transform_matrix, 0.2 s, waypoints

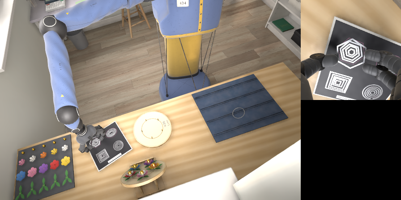R 781 -656 808, -2 1 -100, -73 68 2, 49, tips 0 -37 160, 15 35 163, -15 35 162. Base. Camera 1193 -225 1848, -53 -7 -84, 7 99 -13
matrix: -0.684 -0.729 -0.015 0.781 -0.730 0.684 0.009 -0.656 0.004 0.017 -1.000 0.808; gripper: 0.049; thumb: 0.000 -0.037 0.160; index: 0.015 0.035 0.163; middle: -0.015 0.035 0.162
base: 0.000 0.000 0.000

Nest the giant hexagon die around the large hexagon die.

matrix: -0.867 -0.498 -0.013 0.783 -0.498 0.867 0.014 -0.662 0.004 0.019 -1.000 0.804; gripper: 0.035; thumb: 0.000 -0.034 0.160; index: 0.015 0.033 0.162; middle: -0.015 0.034 0.162
